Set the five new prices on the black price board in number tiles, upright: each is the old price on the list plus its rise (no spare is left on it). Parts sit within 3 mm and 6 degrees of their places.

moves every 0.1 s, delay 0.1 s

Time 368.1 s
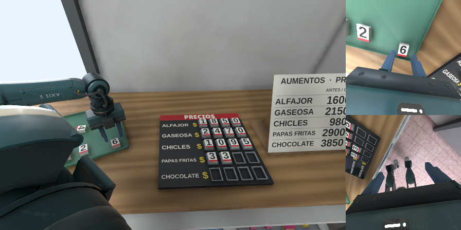C541 R583562275500600500575500434110e617517208 L445617352500600500589500546042e390545305 E540540

L500513500
L500515500
L500513500
L500510500
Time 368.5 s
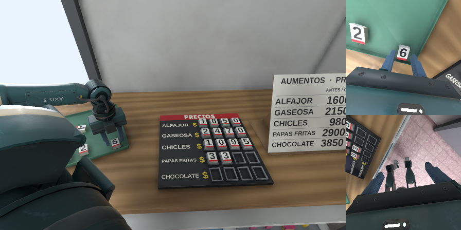C541 R583562275500600500575500434110e617517208 L445623352500600500589500546042e391544306 E540540

L500506500
L500504500
hold
hold
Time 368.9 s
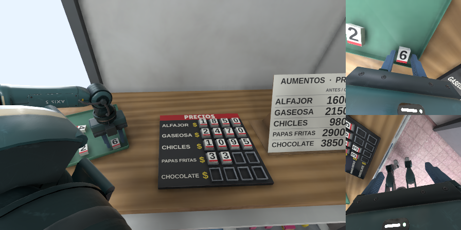C541 R583563275500600500575500434110e617517208 L445625352500600500589500546042e392544307 E540540

L500500500500500500460
L500500500500500500460
L500500500500500500461
hold
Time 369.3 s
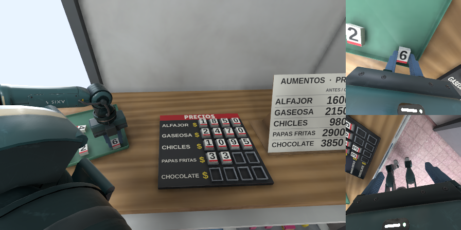C541 R583563275500600500575500434110e617517208 L445625352500600500589500546028e392544307 E540540

hold
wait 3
L500495500
L500489500
L500485500
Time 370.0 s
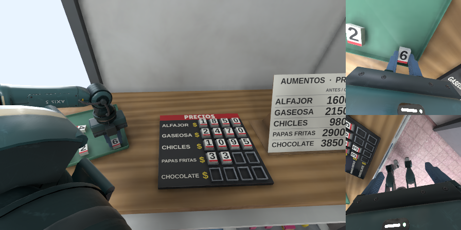C541 R583563275500600500575500434110e617517208 L445624352500600500589500546027e392544307 E540540

L501484500
L507486499500501500500
L517489497500502500500
L534490495500504500500
